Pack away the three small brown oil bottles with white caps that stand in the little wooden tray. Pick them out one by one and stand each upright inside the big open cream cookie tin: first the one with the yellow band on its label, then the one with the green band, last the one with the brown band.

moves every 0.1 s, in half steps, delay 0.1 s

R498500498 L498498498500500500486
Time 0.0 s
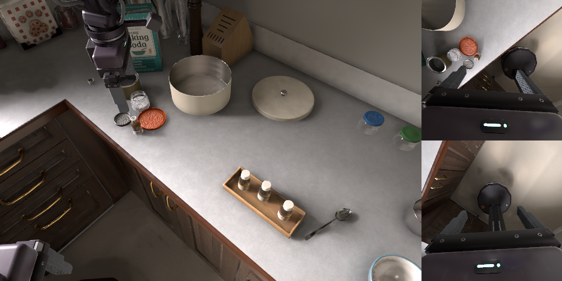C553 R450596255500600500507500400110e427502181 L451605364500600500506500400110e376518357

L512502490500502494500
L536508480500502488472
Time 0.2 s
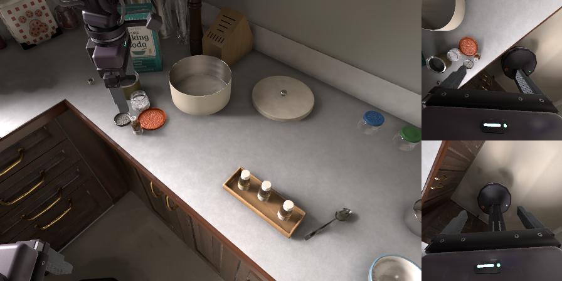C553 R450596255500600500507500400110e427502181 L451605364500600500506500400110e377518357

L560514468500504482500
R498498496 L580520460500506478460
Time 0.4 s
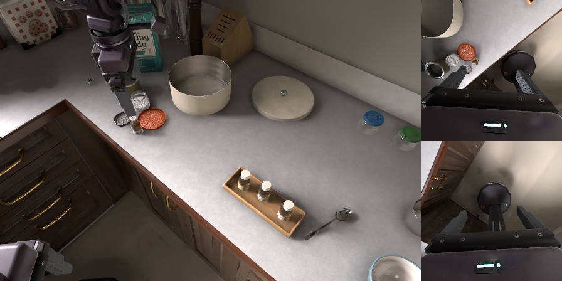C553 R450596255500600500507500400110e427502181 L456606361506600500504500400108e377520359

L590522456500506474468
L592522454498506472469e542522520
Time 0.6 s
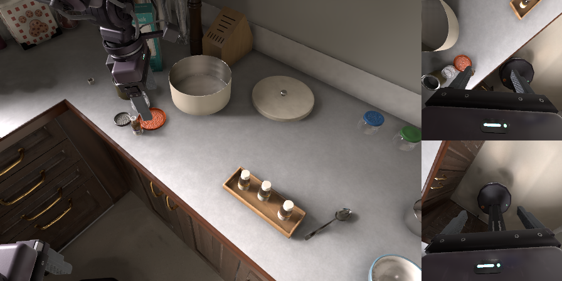C553 R450596254500600500507500400110e427502181 L466609357514599500502500400079e381523362

L592522452498506472500
L592520454500506470487
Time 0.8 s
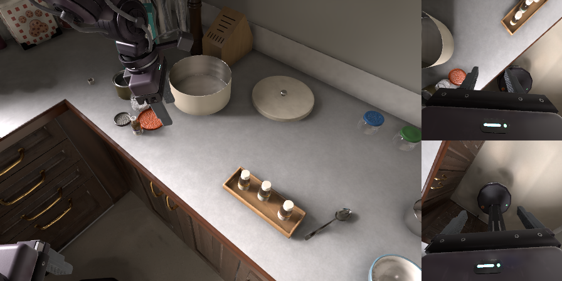C553 R451595254500600500507500400110e427502181 L477612352524597499500499400055e385525364

L590522454500506470500
L590526456498506470500
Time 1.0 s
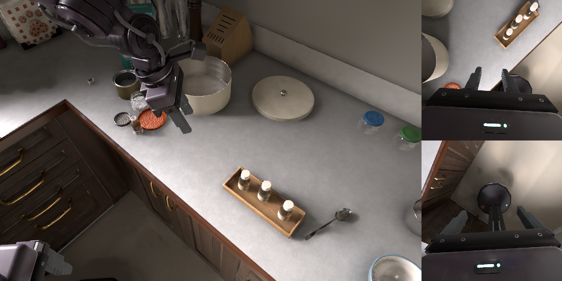C553 R450596254500600500507500400110e427502181 L487614347535594498497499400044e391527365

L590530456498506470500
L586536458500506472500
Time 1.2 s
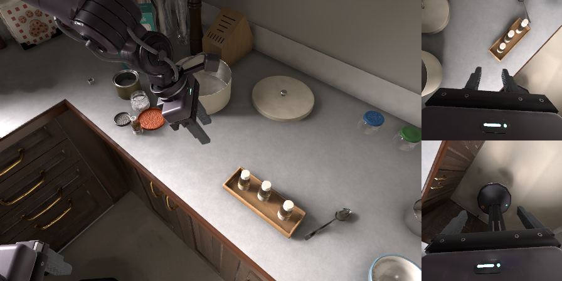C553 R450596254500600500507500400110e427502181 L497618342545589497495499400044e397530366

L580544460500506474500
L572554462500506476500e574520486
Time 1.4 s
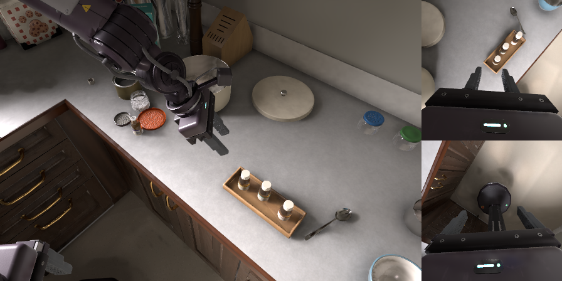C553 R450596254500600500507500400110e427502181 L507622338553585495492499400044e404532366

L554556472500504482500
L532554482500504488500
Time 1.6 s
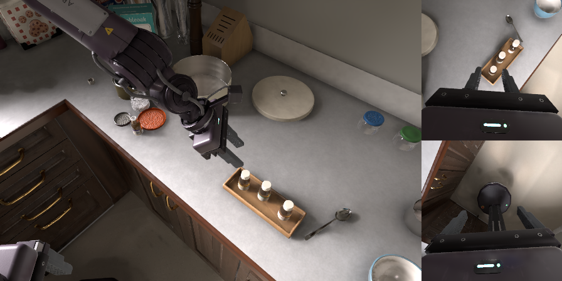C553 R451596254500600500507500400110e427502181 L514629334559580494490500400044e412534365

L512538490500502492500
L500514496
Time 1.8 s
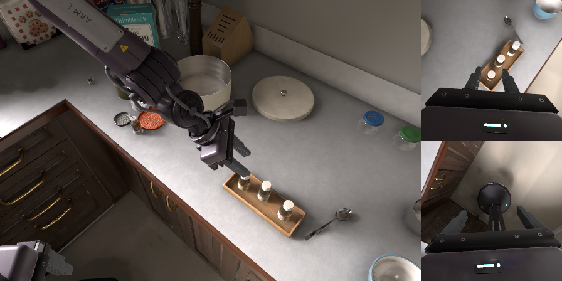C553 R451596254500600500507500400110e427502181 L518635333562578493489500401044e417536364

L496500498
hold
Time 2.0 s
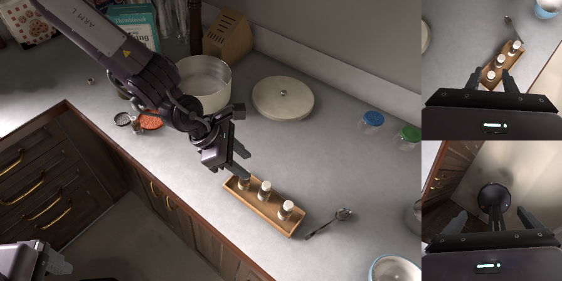C553 R450596255500600500507500400110e427502181 L518636332563578493489500401044e418537364

hold
hold
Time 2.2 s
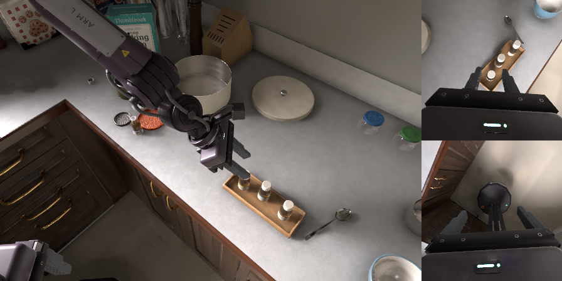C553 R450595254500600500507500400110e427502181 L517635332563577493489500401044e418537364

hold
L498496496
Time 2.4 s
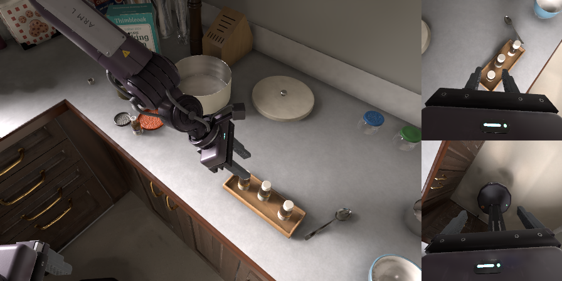C553 R451596254500600500507500400110e427502181 L518636332563578493489500401044e418537364

hold
hold
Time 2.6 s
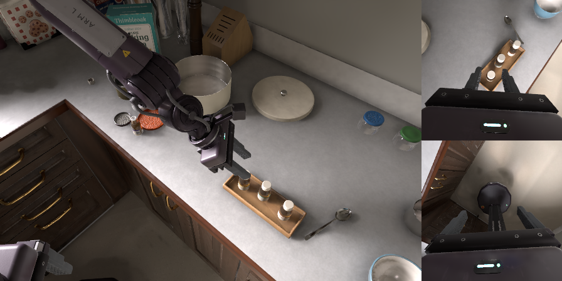C553 R451596254500600500507500400110e427502181 L518635332563578493489500401044e418537364

L496502498
L496524498
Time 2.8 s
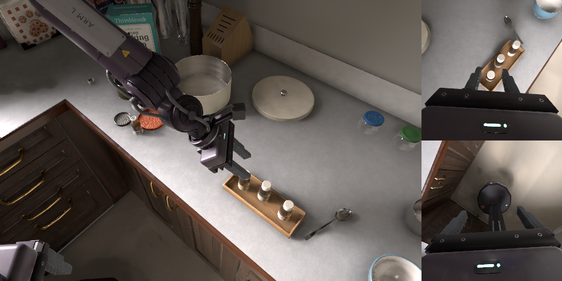C553 R450596254500600500507500400110e427502181 L518635332563577493489500401044e418537364

L496548498
L498546498
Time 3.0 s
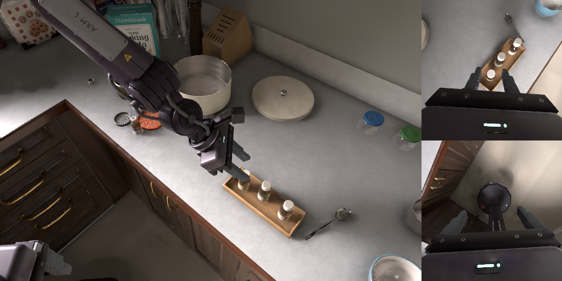C553 R450595254500600500507500400110e427502181 L517639332563578493489500401044e419538364

L498530500500500500460
L496512498500500500460
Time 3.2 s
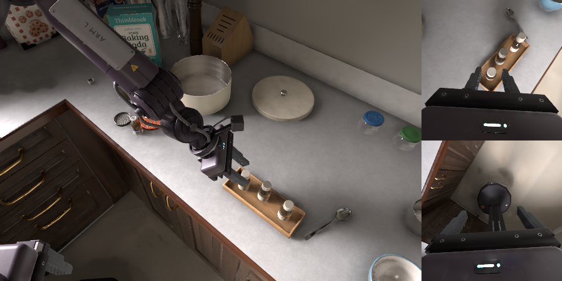C553 R451596255500600500507500400110e427502181 L518644332563578493489500401044e422541364

L496502498500500500460
L496500498
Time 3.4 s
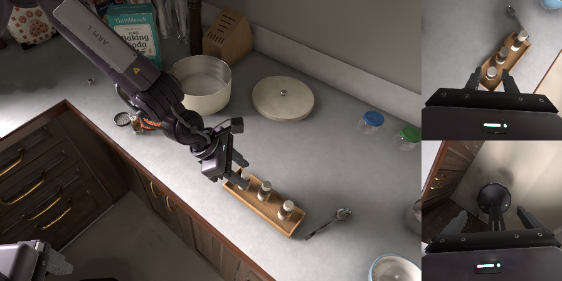C553 R451596254500600500507500400110e427502181 L517645332563578493489500401043e422542364

L498500498500500500464
L498498498
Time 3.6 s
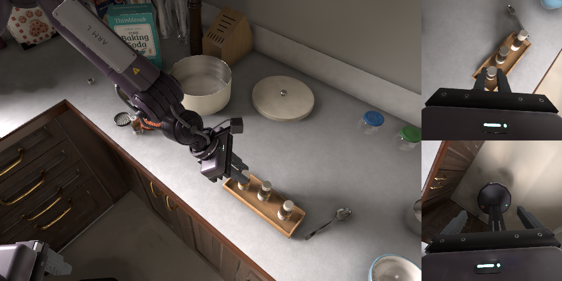C553 R450595254500600500507500400110e427502181 L517646332563578493489500401020e422542364

hold
R498500498
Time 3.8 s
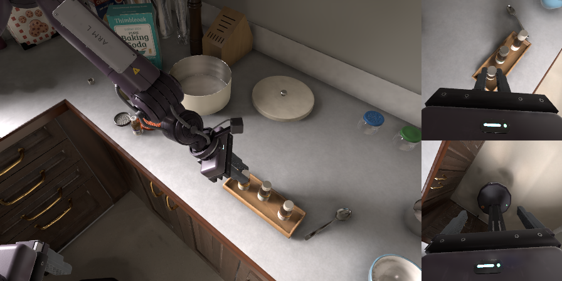C553 R450595254500600500507500400110e427502181 L517645332563578493489500401020e422542364

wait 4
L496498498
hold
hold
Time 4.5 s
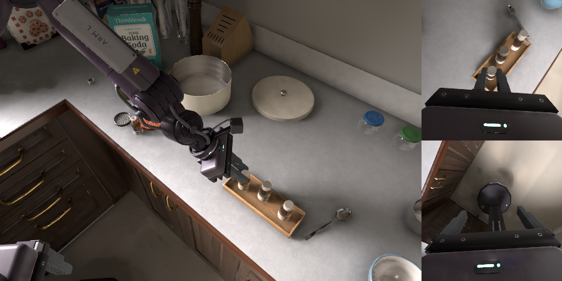C553 R450596254500600500507500400110e427502181 L517645332563578493489500401020e422542364

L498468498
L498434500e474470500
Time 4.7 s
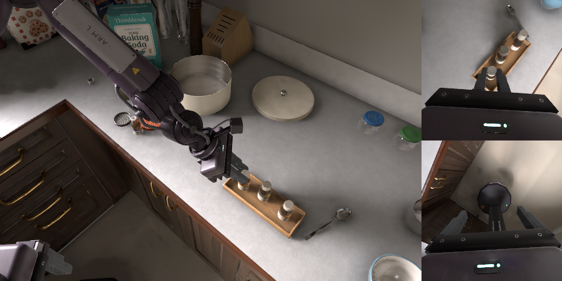C553 R450596254500600500507500400110e427502181 L517645332562578493489500401020e422542364

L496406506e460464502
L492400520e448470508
